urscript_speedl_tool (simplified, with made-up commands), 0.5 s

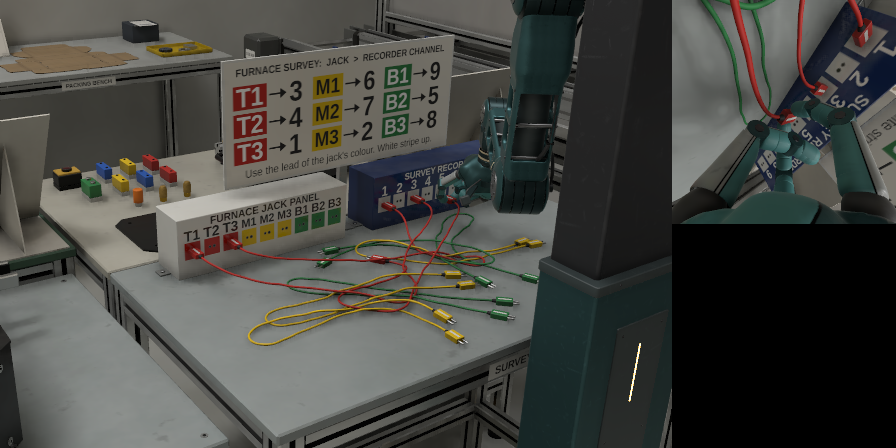R 266 663 1731, -40 72 57, -41 -70 59, 25, tips 0 30 106, 16 9 151, -13 7 149. Base. Camera 730, 1 39 92, 100 -3 0

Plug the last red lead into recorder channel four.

speedl(in_tool([-0.001, 0.022, 0.045, 0.00, 0.02, 0.00]), a=5)
rq_move(237)
set_thumb([0.000, 0.000, 0.000])
set_index([0.000, 0.000, 0.000])
set_middle([0.000, 0.000, 0.000])
set_base([0.000, 0.000, 0.000])
